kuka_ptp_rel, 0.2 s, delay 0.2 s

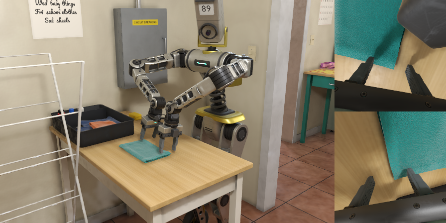R joints 85 15 -119 98 73 -81 0, 395 -102 34, 10 -34 -94, 99 1 10, 68. L joints 92 27 -125 103 76 -50 -7, 414 95 33, 11 -8 -99, -99 0 -11, 68. Torso joints 472. Base. Camera 1256 1225 631, -57 -77 -28, -80 60 -1

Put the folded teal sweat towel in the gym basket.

; hold
